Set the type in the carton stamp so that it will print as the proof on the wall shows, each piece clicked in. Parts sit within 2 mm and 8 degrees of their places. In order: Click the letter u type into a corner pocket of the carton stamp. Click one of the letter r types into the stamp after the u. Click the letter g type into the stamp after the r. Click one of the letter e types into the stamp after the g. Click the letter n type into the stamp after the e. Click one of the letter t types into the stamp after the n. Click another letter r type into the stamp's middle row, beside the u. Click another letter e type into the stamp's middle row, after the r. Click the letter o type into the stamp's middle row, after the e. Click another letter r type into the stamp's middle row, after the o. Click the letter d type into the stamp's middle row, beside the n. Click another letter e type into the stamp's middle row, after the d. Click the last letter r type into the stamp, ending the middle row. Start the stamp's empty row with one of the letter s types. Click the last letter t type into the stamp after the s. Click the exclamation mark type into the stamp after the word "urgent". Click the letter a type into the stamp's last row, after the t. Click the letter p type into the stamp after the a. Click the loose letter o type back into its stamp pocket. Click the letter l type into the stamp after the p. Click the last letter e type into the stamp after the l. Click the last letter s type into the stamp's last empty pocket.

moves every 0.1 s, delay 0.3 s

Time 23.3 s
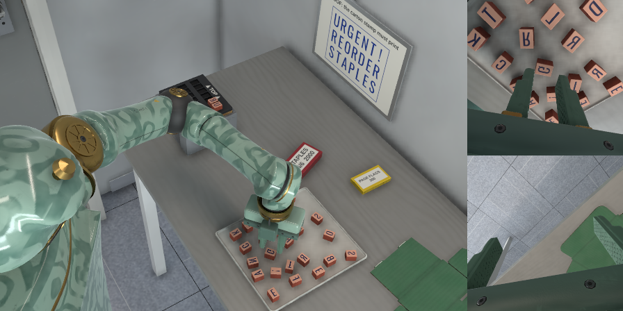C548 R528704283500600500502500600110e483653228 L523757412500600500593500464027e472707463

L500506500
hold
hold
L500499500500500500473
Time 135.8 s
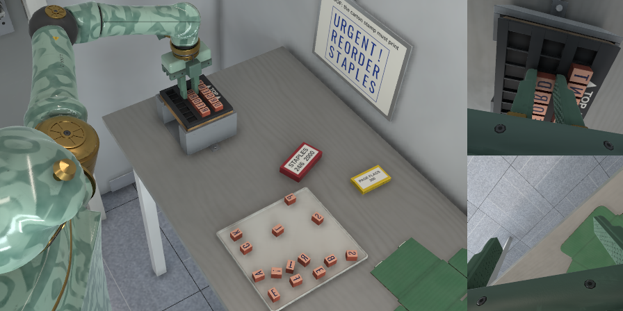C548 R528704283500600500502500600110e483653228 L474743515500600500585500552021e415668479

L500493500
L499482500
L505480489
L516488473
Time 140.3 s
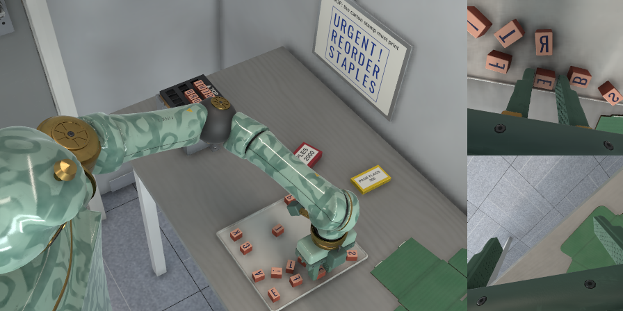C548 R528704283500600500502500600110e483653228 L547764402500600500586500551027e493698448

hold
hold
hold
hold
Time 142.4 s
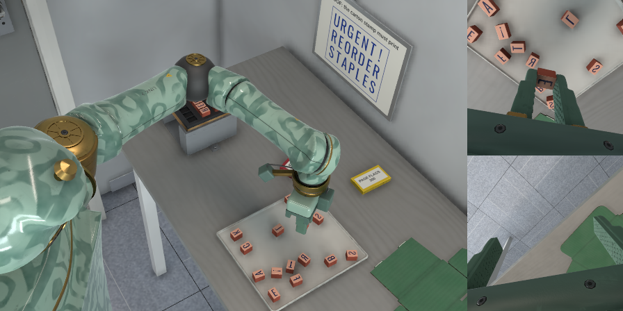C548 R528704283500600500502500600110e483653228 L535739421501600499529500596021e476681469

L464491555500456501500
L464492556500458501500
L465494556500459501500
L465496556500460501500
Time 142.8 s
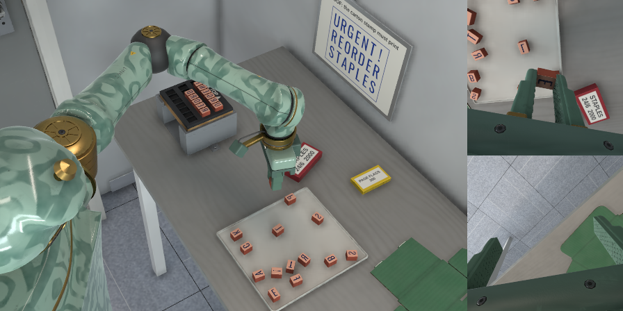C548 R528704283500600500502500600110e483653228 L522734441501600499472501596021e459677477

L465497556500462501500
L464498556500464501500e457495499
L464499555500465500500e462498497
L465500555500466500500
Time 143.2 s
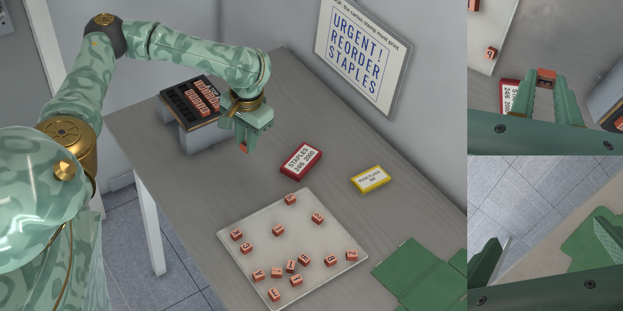C548 R528704283500600500502500600110e483653228 L507731464500600500422501563021e437673482

L465501555500468500500
L465504555501469501500
L466505554501470501500e484499496
L469507549500470500500e491501498
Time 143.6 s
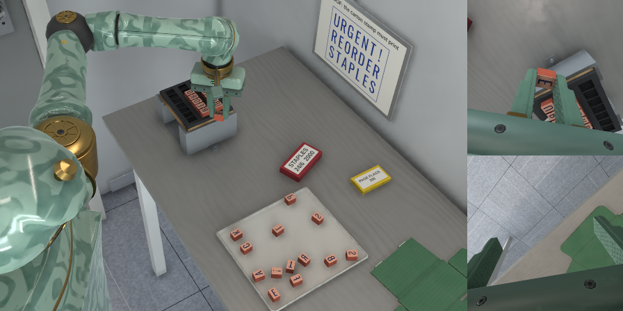C548 R528704283500600500502500600110e483653228 L492731488501600499401501515021e420672481

L473508542500472500500e495501499
L481509531501478500500
L489510519501484500500
L495507509501492500500
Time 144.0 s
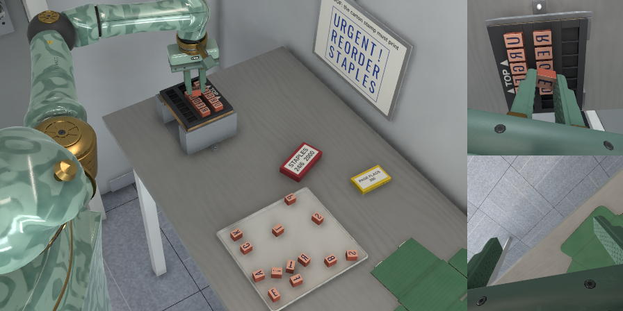C548 R528704283500600500502500600110e483653228 L477733510500600499405500470021e413671479

hold
hold
hold
hold
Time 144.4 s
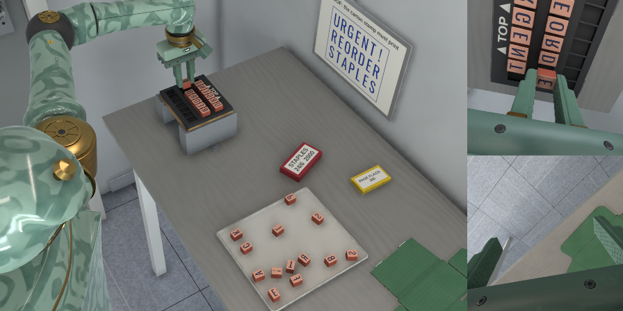C548 R528704283500600500502500600110e483653228 L471737519501600500415500448021e412671479

hold
L501500499
hold
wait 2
L500504499500499500500
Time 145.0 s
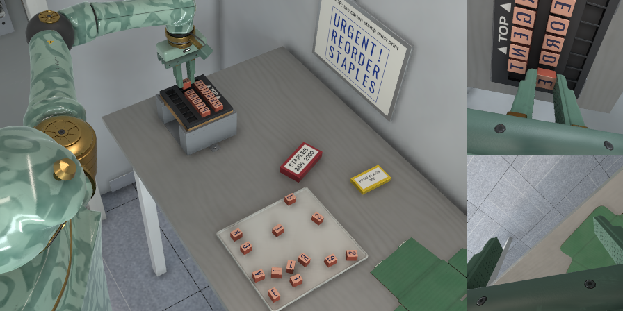C548 R528704283500600500502500600110e483653228 L472737519501600500415500448021e412671479

L500508499
L500511499
L500511500
L500512500
L499513500
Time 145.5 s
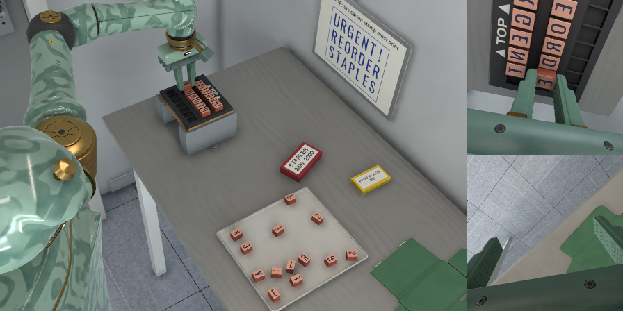C548 R528704283500600500502500600110e483653228 L472740519500600500415500447021e413671479

L499514500
hold
L500504500
L500500499
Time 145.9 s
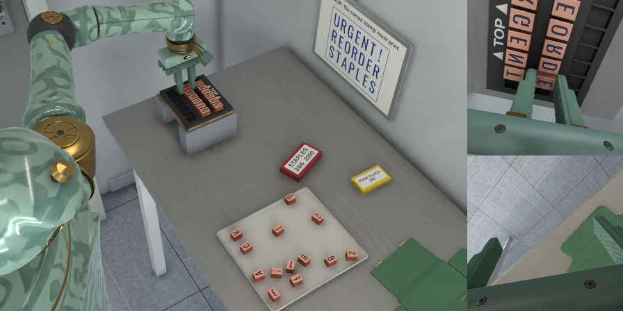C548 R528704283500600501502499600110e483653228 L472742519501600500415501447021e413671479

L500499499
hold
hold
L500506500
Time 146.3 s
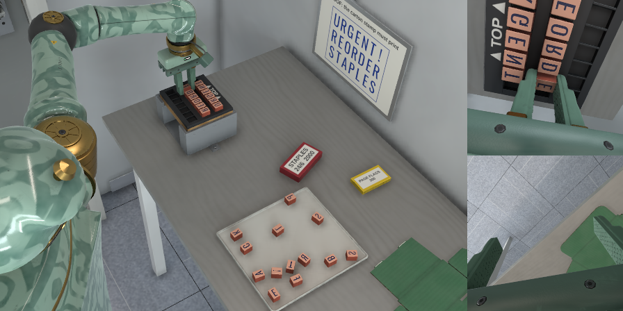C548 R528704284500600500502500600110e483653228 L471743519500600500415500447021e413671479

L500511500
Le502506501
hold
L500504500
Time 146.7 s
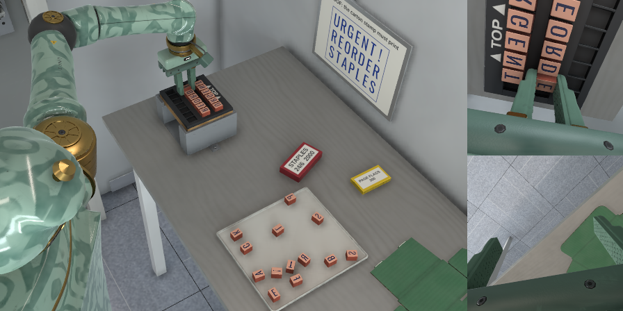C548 R528704283500600500502500600110e483653228 L472743519501600500415501447021e413671479

L500499500
L500498500
hold
L499498500
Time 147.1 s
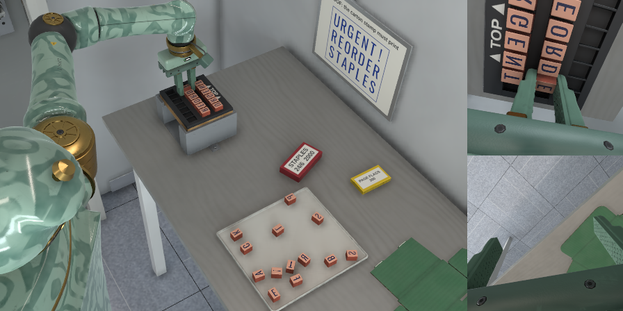C548 R528704283500600500502500600110e483653228 L472743519500600500415500447021e413672479

hold
hold
hold
L500507500
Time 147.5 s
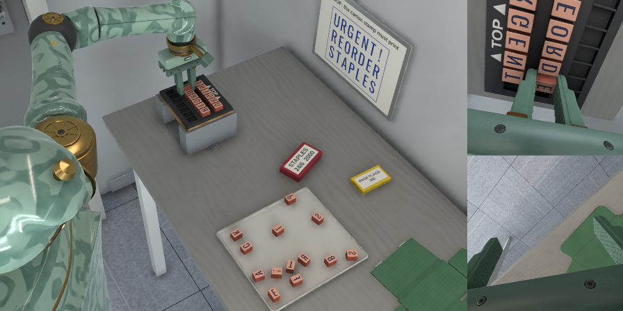C548 R528704283500600500502500600110e483653228 L472743519501600500415500447021e413672479

L500514500
L500513500
L500512500
L500505500
L500499500
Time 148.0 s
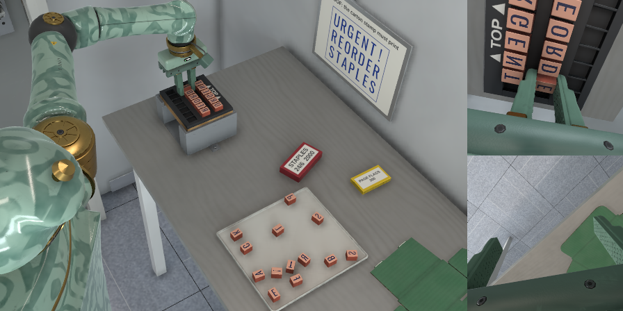C548 R528704283500600501502499600110e483653228 L472743519501600500415501447021e414672479

L500497500
hold
hold
hold
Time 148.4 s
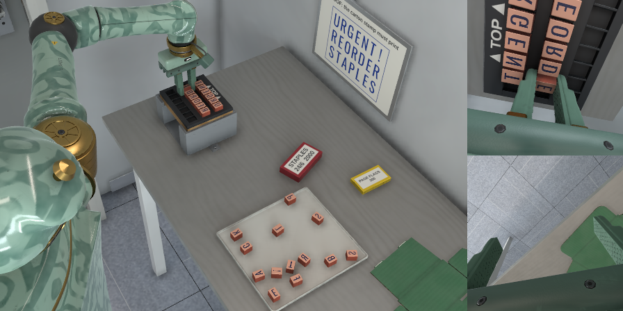C548 R528704284500600500502500600110e483653228 L472743519500600500415500447021e414672479

hold
hold
L499500500
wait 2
L499499500
hold
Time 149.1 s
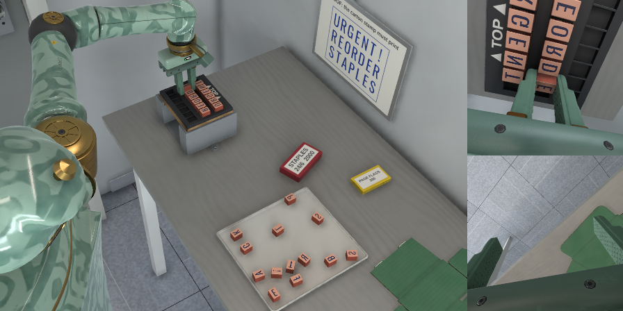C548 R528704283500600500502500600110e483653228 L472743519501600500415500447021e413671479

hold
L500489500
L501479498500501500500
L509476486500510500500e497499499
L519480472500522500500e501501500
L530487459500534501500e508502502
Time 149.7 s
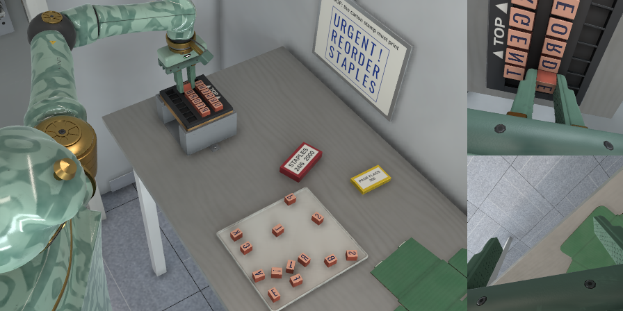C548 R528704284500600500502500600110e483653228 L472740519501600500415500447021e413671479

L536494450500543501500e515503504
L539499446500547500500e521505505
L539503445500547499500
L539506445500547499500
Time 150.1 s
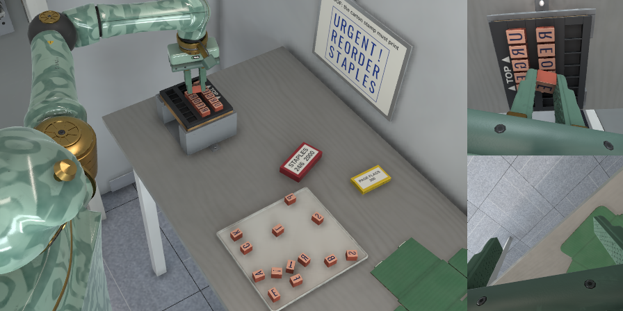C548 R528704283500600500502500600110e483653228 L481733506500600500402500482021e413671479

L539508446499547500500
L538510446499547500500
L538511446500547499500
L538512447500547499500
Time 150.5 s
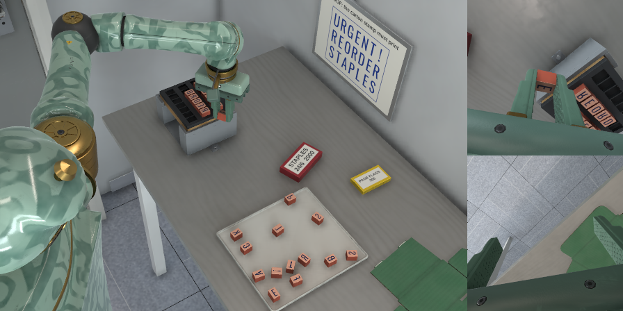C548 R528704283500600500502500600110e483653228 L498734483500600500413500549021e424673481

L538513447500547499500
L538515447500547499500e554506488
L537516448500546499500e553506484
L537517449500546499500e552510479
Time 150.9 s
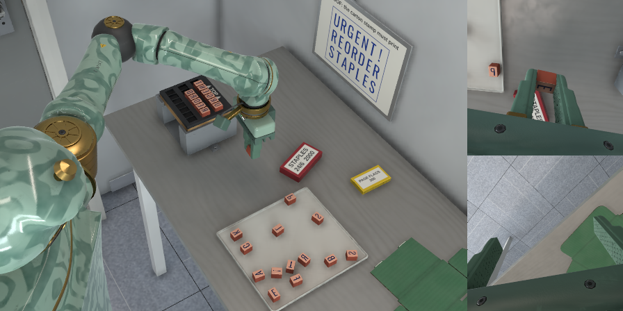C548 R528704283500600500502500600110e483653228 L515739461500600500465500594021e443675481

L536521450500547499500
L532523455500547499500
L527524464500545498500
L517522477500536498500
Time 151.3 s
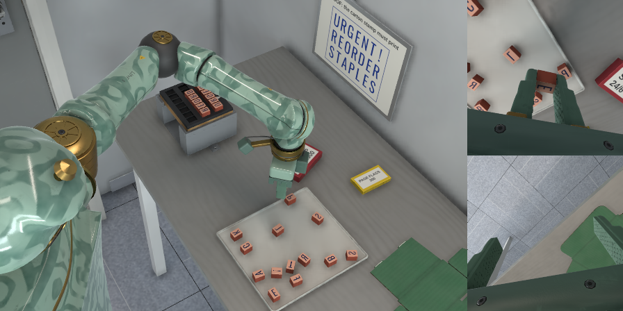C548 R528704283500600500502500600110e483653228 L533748436499600500542500591021e471681471

L509518488500525499500
L503511496500513499500
hold
hold
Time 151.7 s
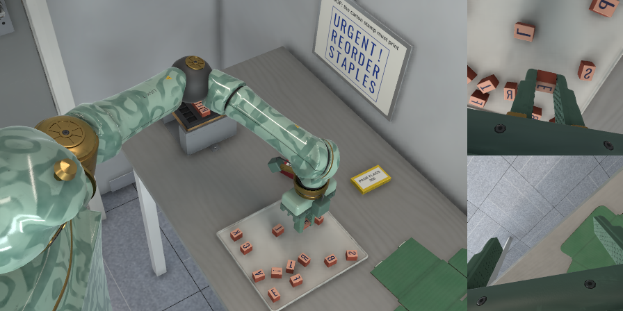C548 R528704283500600500502500600110e483653228 L541757425500600500581500559021e481686464

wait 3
L500501500
L500503500
L500505500
L500505500
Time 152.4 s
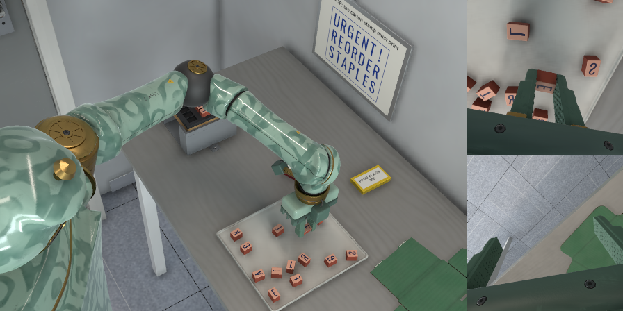C548 R528704283500600500502500600110e483653228 L541759424500600500585500553021e482688463

L499505500
L499505500
L499505500
L500505500
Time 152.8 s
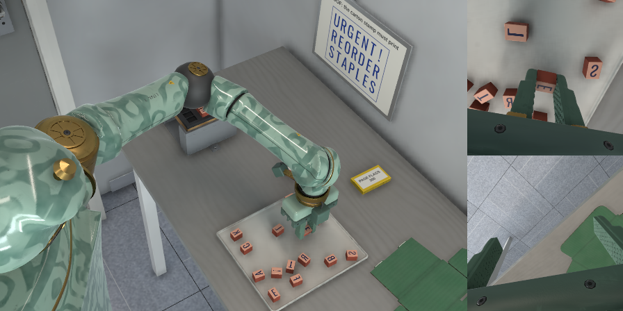C548 R528704283500600500502500600110e483653228 L541761424500600500585500553021e482689463

L500506500
L500506500
L499505500
L499504500
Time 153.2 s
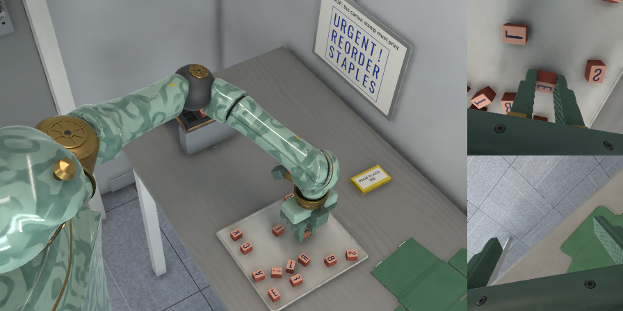C548 R528704283500600500502500600110e483653228 L541763424500600500585500553021e482690462

L499499500
hold
L500500500
hold
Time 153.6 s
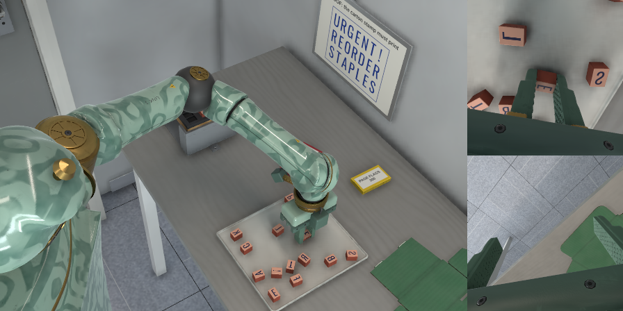C548 R528704283500600500502500600110e483653228 L541765424501600500585500553021e482691462

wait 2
L499499500500501500500
L499499500500501501510
L500499500500500501506
L500498500500500500500
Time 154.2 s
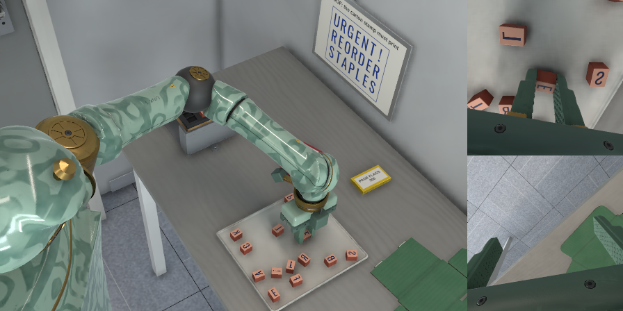C548 R528704283500600500502500600110e483653228 L541765424500600500585500553021e482691462

L500491500
L500483500
L500478499
L501479498
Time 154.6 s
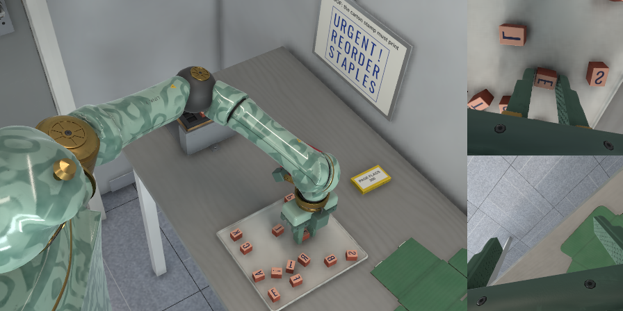C548 R528704283500600500502500600110e483653228 L541765424499600500585500553027e483691462

L501487498
L500495499
hold
hold
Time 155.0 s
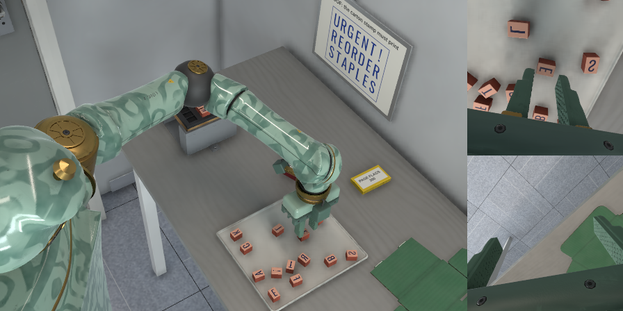C548 R528704283500600500502500600110e483653228 L542757424500600500585500553027e482687463

L500498501
L500496502
L500496502
hold
hold
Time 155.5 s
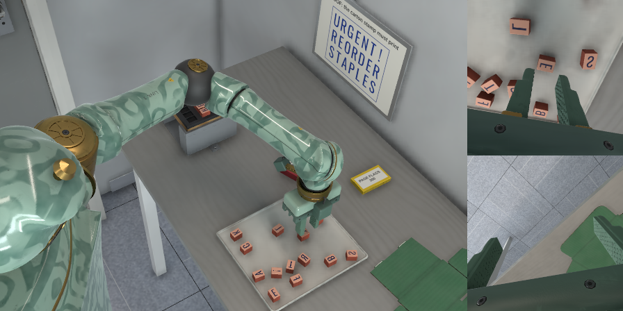C548 R528704283500600500502500600110e483653228 L542755424500600500585500553027e483687463

hold
L498510501500501500500
L496519502
L496520501500501500500
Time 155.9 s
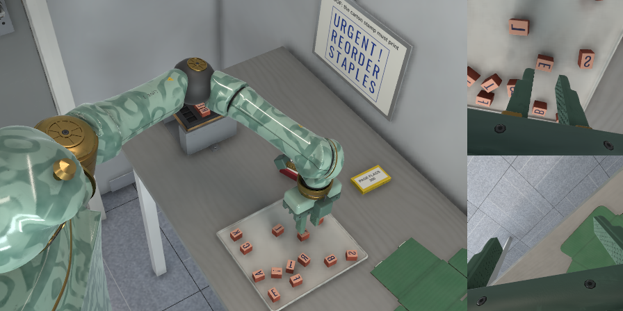C548 R528704283500600500502500600110e483653228 L542755424500600500585500553027e482686463

L498514500
L499509500
L500505500
L500503500
